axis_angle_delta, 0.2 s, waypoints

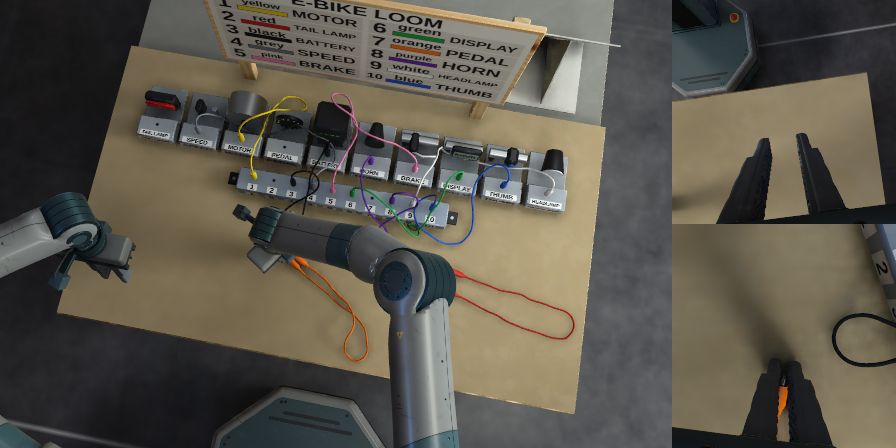R 575 111 834, 0 0 -100, 84 -55 0, 9. L 448 397 1032, -18 0 -98, 0 100 0, 28. Base. Camera 340 -67 2308, 22 5 -98, 19 -98 -1

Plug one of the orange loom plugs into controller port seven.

right position: 0.0 0.1 0.0; rotation: 0.03 -0.56 -0.83 0.5; gripper: 0.0
left position: 0.0 0.1 -0.1; rotation: -0.67 0.59 0.45 0.1
base: 0.0 0.0 0.0
